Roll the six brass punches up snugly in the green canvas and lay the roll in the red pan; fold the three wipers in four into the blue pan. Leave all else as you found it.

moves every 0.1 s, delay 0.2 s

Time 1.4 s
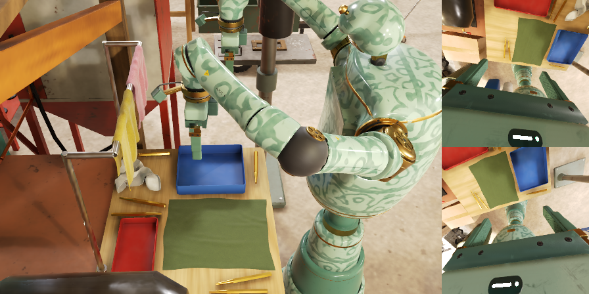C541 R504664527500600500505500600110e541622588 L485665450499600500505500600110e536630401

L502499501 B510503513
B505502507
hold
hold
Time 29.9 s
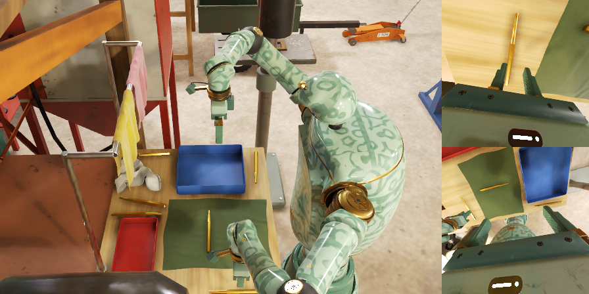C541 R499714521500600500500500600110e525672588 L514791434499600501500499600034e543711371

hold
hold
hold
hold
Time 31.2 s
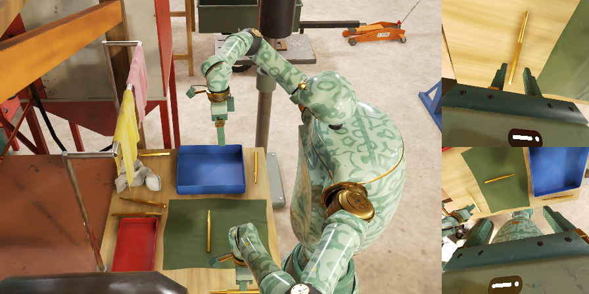C541 R502717518511598484503516599110e524678593 L514791433500600500499500600034e542711371

R516499486480507484500e499521518
R515494485478509481500e502523522
R513488485476512479500e503525522
R510483486475515476500e506528525
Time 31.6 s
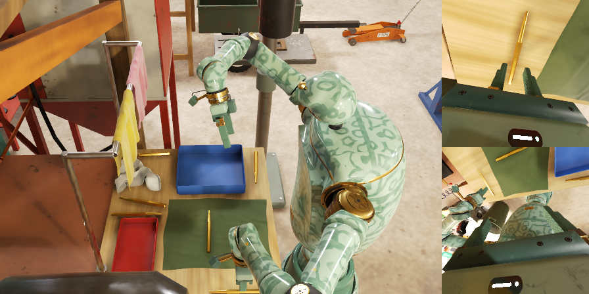C541 R509717512529585456517541590110e524686601 L514791433500600500499500600034e542711371

R504477489475517474500e508528524
R496472492474520470500e511529525
R487470498475523467500e514530525
R477469505475526464500e518530526
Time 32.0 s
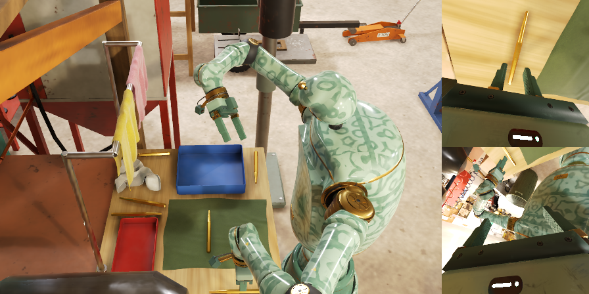C541 R511709506539549422554557562110e528698611 L514791433500600500499500600034e542711371

R468473514477527462500e521530525
R458480522479528459500e524528524
R450490531480529456500e527523522
R446504540482530454500
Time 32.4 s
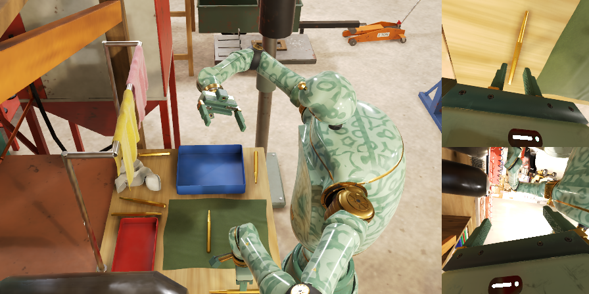C541 R497696511510494401597521509110e537710622 L514791433500600500500500600034e542711371

R447519546484529453500
R451535552485529451500
R459550556487528450500
R472562557489527450500
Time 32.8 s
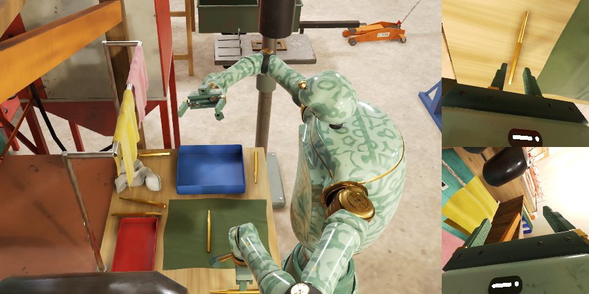C541 R477701528463480409587458474110e550719630 L514791433500600500499500600034e542710371

R486571556491526449500
R502576552492524450500e535499510
R517577548493522452500e534500508
R531574542495520454500
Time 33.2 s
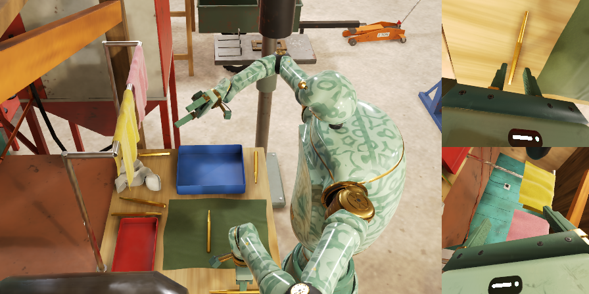C541 R467729553426511434519409464110e566720635 L514791433500600500500500600034e542711371

R543567536496518455500
R552561530497516457500
R557551524498514460500
R560541519498512462500e521486500 Le500500499
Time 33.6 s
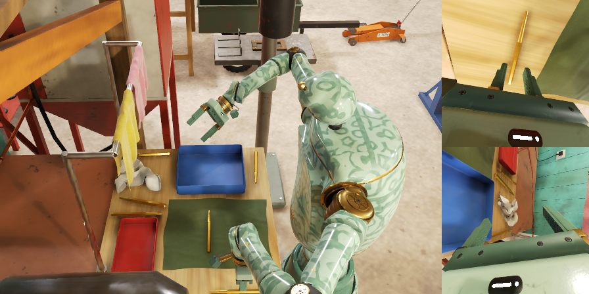C541 R482761570433556452447418478110e580717637 L514791433500600500499500600034e542711371

R560532514498510466500
R559524510499508469500
R554516507499507472500
R547510505499505476500
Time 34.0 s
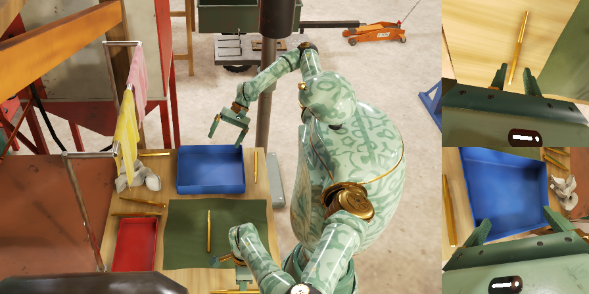C541 R508778578464583458410458495110e589711637 L514791433500600500499500600034e542711371

R541506503499504480500
R534503502500503483500
R526501501500502487500
R518500501500501491500
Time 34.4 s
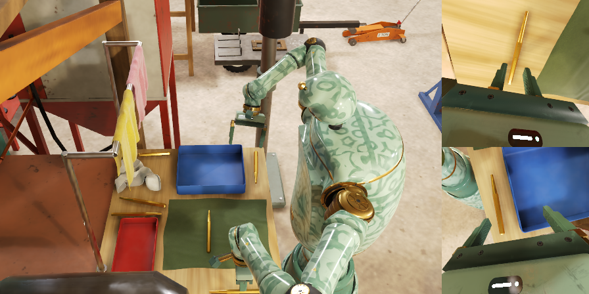C541 R530782579492590458400493504110e593707636 L514791433500600500499500600034e542711371

R510500501500501495500
R504500500
hold
hold
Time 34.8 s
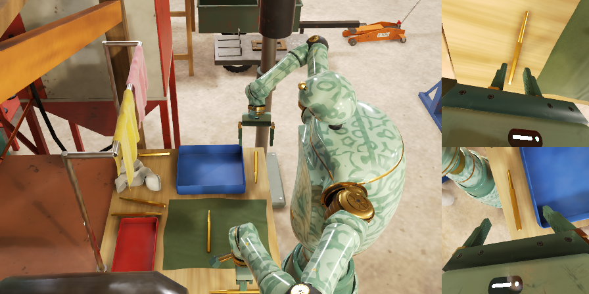C541 R535782579499591458400502506110e594705635 L514791433500600500500500600034e542711371

R501506498500500500483 L500505500
R502512495500500499465 L500510499
R502514494 L500512499
R502514494500500500480 L500511500
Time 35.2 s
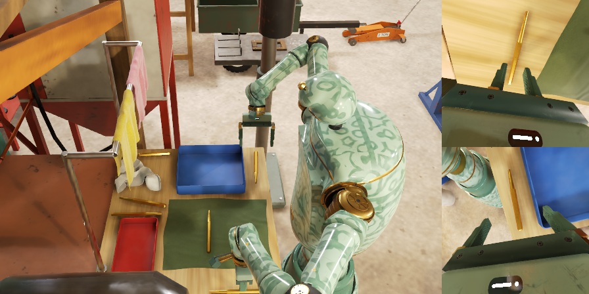C541 R535785578500591458400503505077e592707636 L514793433500600500499500600034e542712371

R502513494 L500510500
R502513495499500500483 L500509500
R501513495 L500508500
R501512494 L500507500
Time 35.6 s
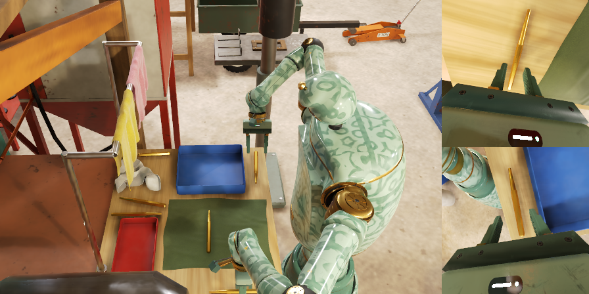C541 R536792576500590457400503505040e589709636 L514798433500600500499500600034e540714372

R501512495 L501507500
R500512495500501500496 L501507499500500501497
R500511495 L500506499
R501511495 L500506500500500500500
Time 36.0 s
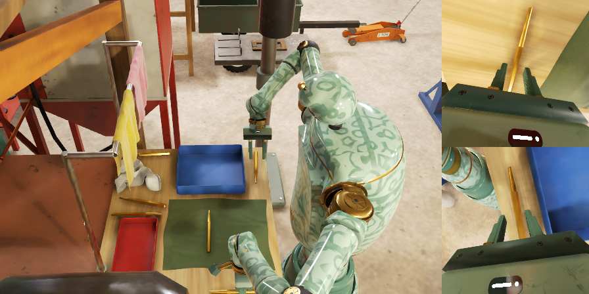C541 R536797573500590457400503506036e586713637 L514801433500600500500500600031e540716372

R501511495 L500505500
R500510495 L500504500
R500506497
R501501499500500500497
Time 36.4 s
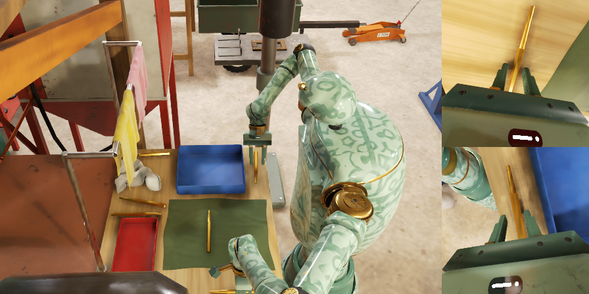C541 R536802571500590457400503506036e582716637 L514803433500600500499500600031e539717372

hold
hold
hold
hold
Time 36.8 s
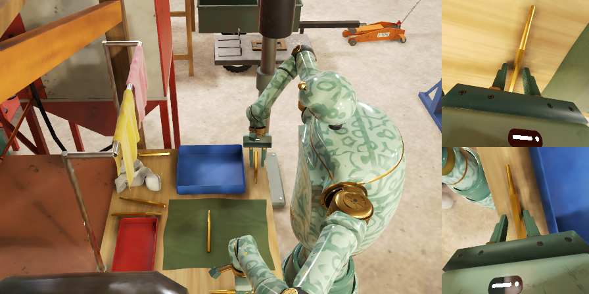C541 R536802571500590457400503506033e582716637 L514804433500600500500500600031e539717372

R499500499500500500491 L501500500500500500491
R497499500500500500483 L501500500500500500483
R498499500
R500499500500500500497
hold
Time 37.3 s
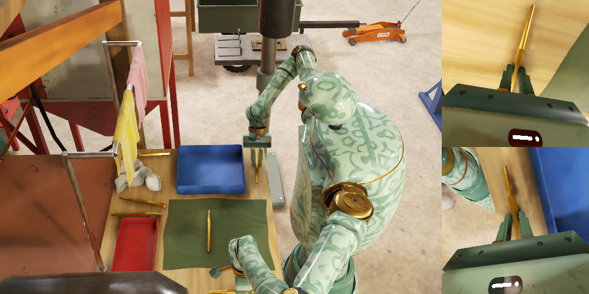C541 R535802571500590457400503506017e582717637 L514804433500600500500500600014e539717372

R500499500500500500491 L500500500500500500494
hold
hold
L500500500500500500493
L500500500500500500493
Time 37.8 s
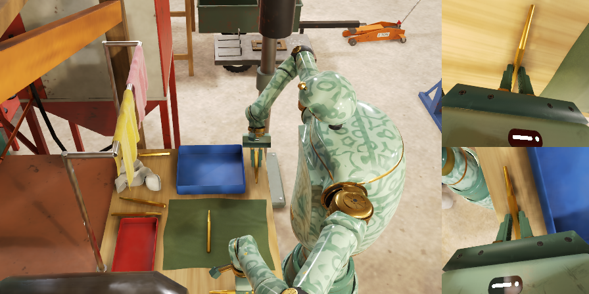C541 R535802571500590457400503506016e582717637 L514804433500600500499500600013e539717372

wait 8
R501490502 L500491501500502500500
R501482505 L500483502500503500500
R500481505 L500480503500504500500
R500482505 L499482503500504500500
R499482505 L498486504500504500500
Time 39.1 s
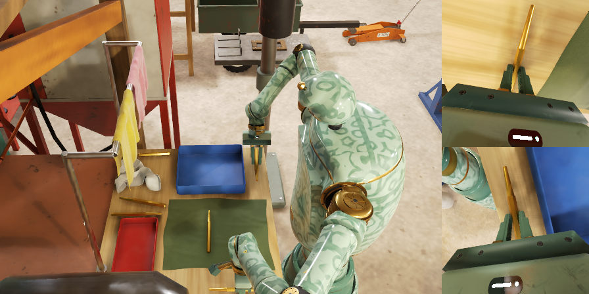C541 R536798572500590457400503506016e585713637 L514799433500600500503500600013e540715372

R500484504 L498491504500505500500
R500485503 L498495505500508500500
R500486502 L498498506500512500500
R499488502 L497499507500514500500
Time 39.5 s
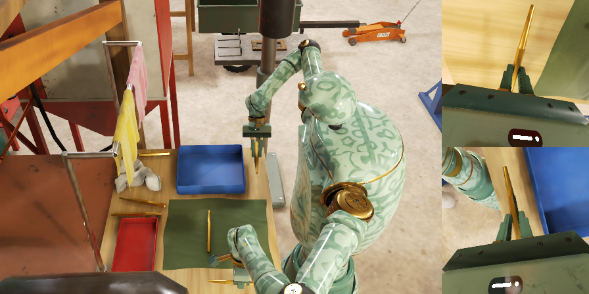C541 R535790574500590457400503506016e589709636 L513794436500600500513500599013e539712373

R499490501 L497499507500514500500
R498491500500499500500 L496499508500513500500
R497492500 L495500509501513500500
R494493500500499501500 L495500510501513500500
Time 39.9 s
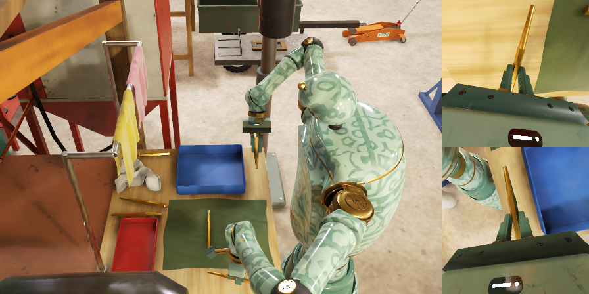C541 R535786575500590457400503506016e590708636 L512794438500600500531500595013e535712376

R492493499 L494499511500514501500
R489493499500499501500 L494499512500514501500
R486493499500498501500 L493500513500513500500
R485494498 L492500514500513500500
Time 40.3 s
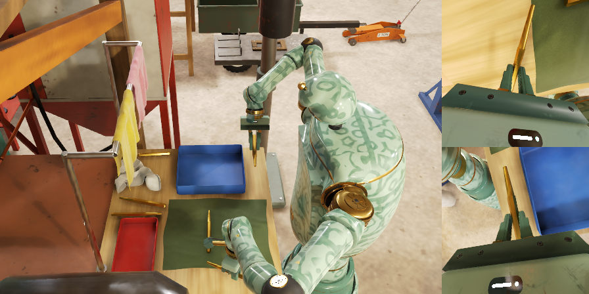C541 R532783575500591458400502505016e588709636 L509794443499600500550500586013e530713379

R483495498500499500500 L491499514501513500500
R481496497500499501500 L491499515501513500500
R480496496500499501500 L490500516500514500500
R479497496500499501500 L490500517500514500500
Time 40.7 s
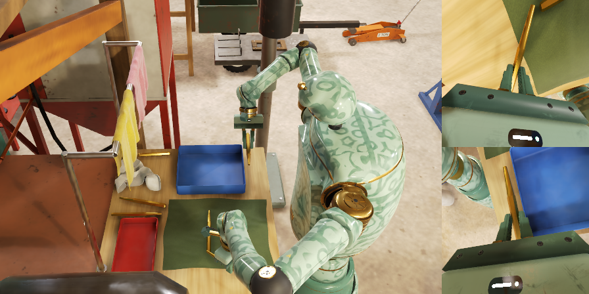C541 R524780574501591458400502502016e582714637 L506794450500600501567499574013e524713385

R481498497500499501500 L489500518500513501500
R488498498 L488500519500513501500
L488500519501514500500
L488500520501514500500
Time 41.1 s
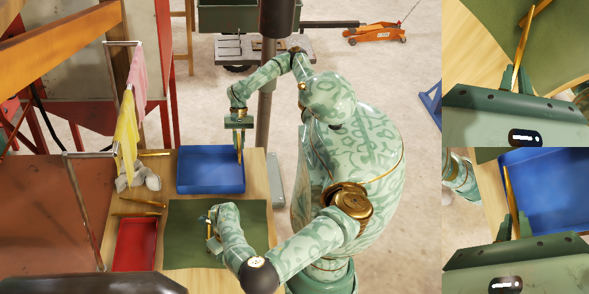C541 R516780573500591458400501500016e575720637 L501795458500600500581500558013e518714393

L487501521500513501500
L487501522500513501500
L486501523501514500500
L485501524500514500500
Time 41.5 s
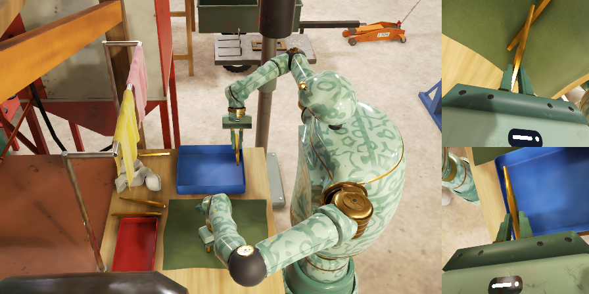C541 R516780573500591458400500500016e575719637 L494795468500600500593500538013e512716402

L485501524500513501500
L484501525501513501500
L484502525501513501500
L483502526500513501500
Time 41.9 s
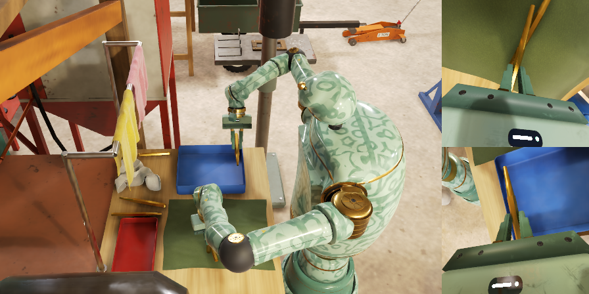C541 R516780573500591458400500500016e575719637 L489796478501600500598499520013e508719413

L484502525500513501500
L490500516500508501500
L497499505
hold
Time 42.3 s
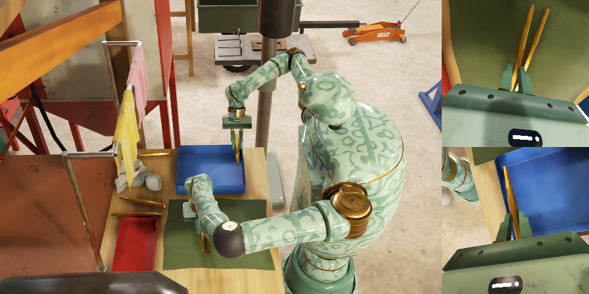C541 R516780573500591458400500500016e575719637 L482797489501600500600499500013e505722424

L501499499
hold
hold
hold
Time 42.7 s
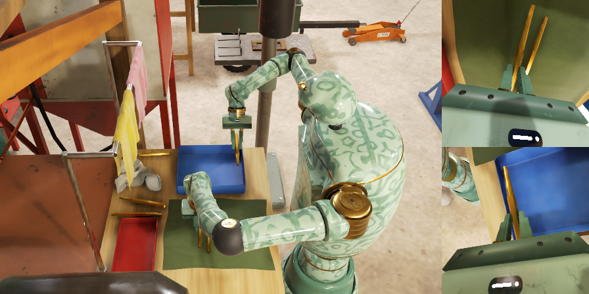C541 R516780573500591458400500500016e575719637 L481797490500600500600500500013e505722424

R501499500
R501500500
hold
hold
hold
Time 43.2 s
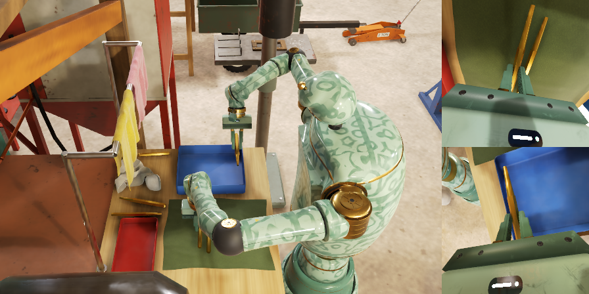C541 R516780573500591458400500500016e575719637 L481797490500600500600500500013e505722424

L500504499
L500508499
L500508499
L500507500
L501506500
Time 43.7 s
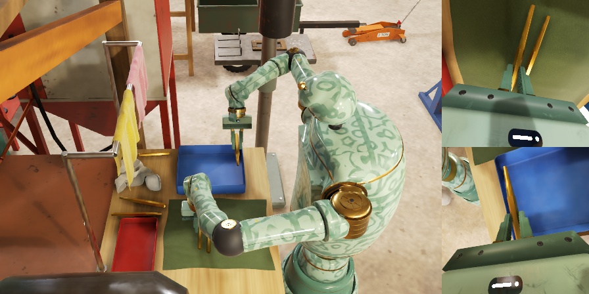C541 R516780573500591458400500500016e575719637 L481800489500600500600500500013e505724424

L501505500
L500503499
L500502499500500500507
hold
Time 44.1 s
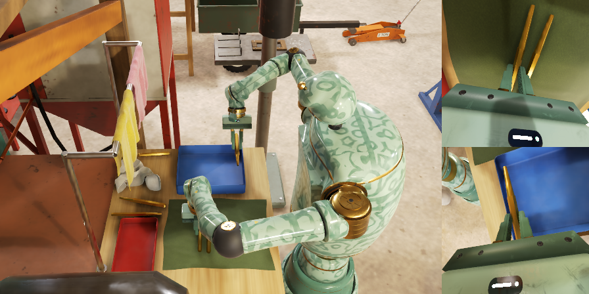C541 R516780573500591458400500500016e575719637 L481803489500600500600500500013e505726424

L501500500500500500510
L501500500500500500508
hold
L501499500500500500497
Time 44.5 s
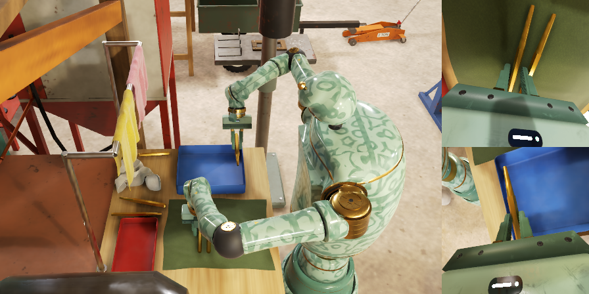C541 R516780573500591458400500500016e575719637 L481803489500600500600500500021e506726424

L501499500500500500490
L500500500
L500500500500500500508
hold
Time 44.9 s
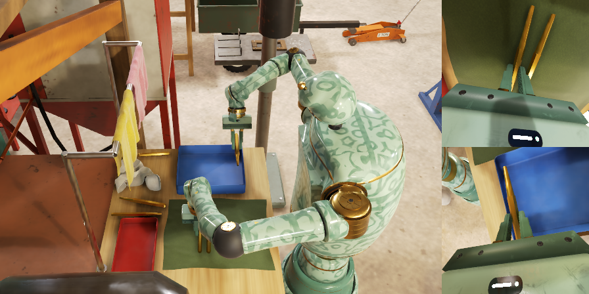C541 R516780573500591458400500500016e575719637 L481803489500600500600500500013e505726425

hold
hold
R499498498 L501490499
R498498496 L501480498
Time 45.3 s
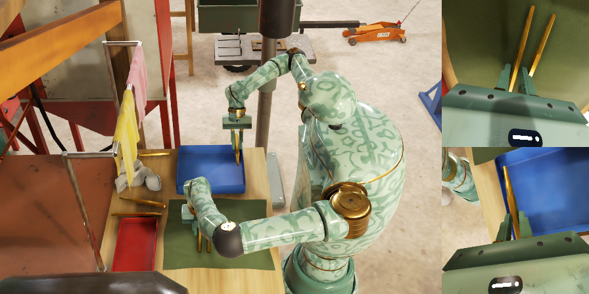C541 R516780573500591458400500500016e575719637 L481803489500600500600500500021e505726425

R498499494 L500478497
R497499492 L500482497501500499503
R496499491 L500487496502500499500
R495499489 L501491495503500500500
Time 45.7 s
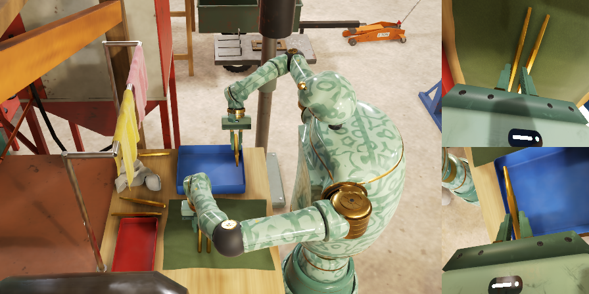C541 R514780570500591458400500500016e572721636 L481795488500600501600500500024e506721422

R494499486 L501493492504500500500
R493499484e484507496 L501494490504500500504
R491499481 L501494487503500500500
R490499477 L501494484503500500500
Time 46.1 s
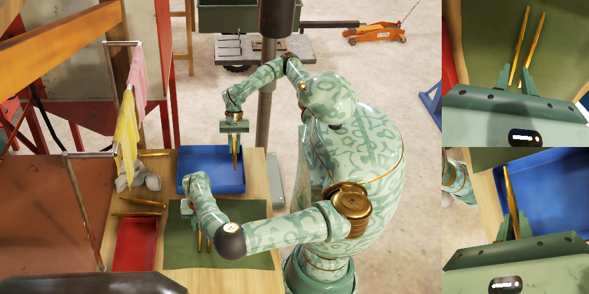C541 R512780565500591458400501500016e566725635 L481792486500600505600500500028e507720416

R489500473 L501494482504500500500
R487499469 L501495479504500500504
R486499467 L501496476504500500500
R486500466 L502496475504500500500
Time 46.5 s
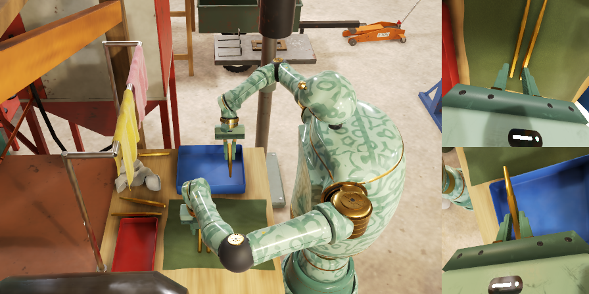C541 R506780553500591458400501500016e554731630 L481789477500599511600500500032e511720406

R485500465499500501500 L502496472504500500500
R485501464 L502496470504500500504e518498472
R486501464 L502497468503500500500
R486500465 L502497465503500500500
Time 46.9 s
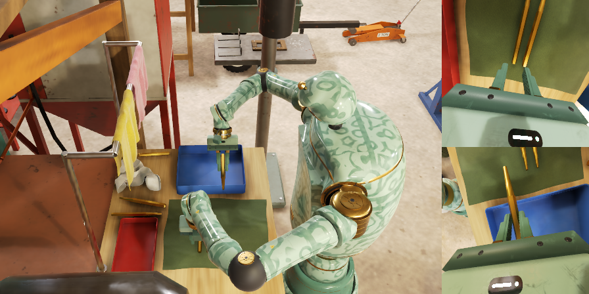C541 R499781537500591458400500500016e539738621 L482788465500598518600500500036e518720393

R487500467 L502498463504500499500
R488501468 L503498462504500499504
R490501470 L502499460503500500500
R492501472 L502499461503500500500
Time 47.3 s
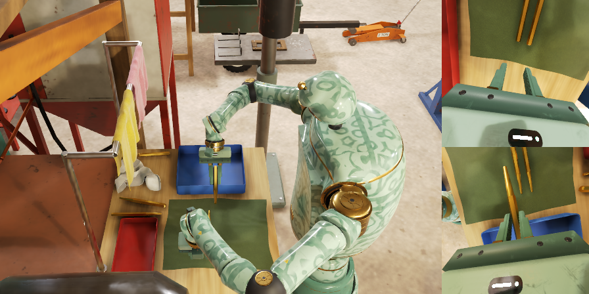C541 R493782522500591458400500500016e527741609 L482787449500597523600500500040e528721381

R494502475 L502499476
R494503477
R494505479
R495507479 L500500500
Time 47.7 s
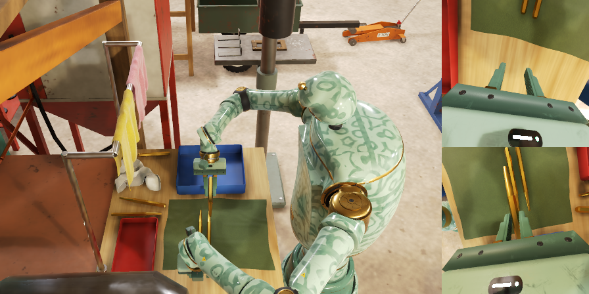C541 R489783511500591458400500500016e521743599 L483787438500596526600500500040e535721375

R496508479
R496509480
R496511481
R497512482
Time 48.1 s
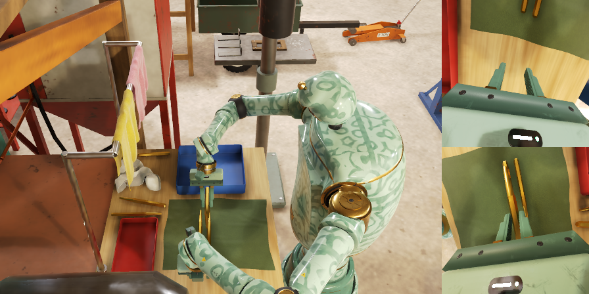C541 R487787502500591458400500500016e517746590 L482787438501597526600499500040e535721375

R498512482
R499511484
R500506491
R500501497
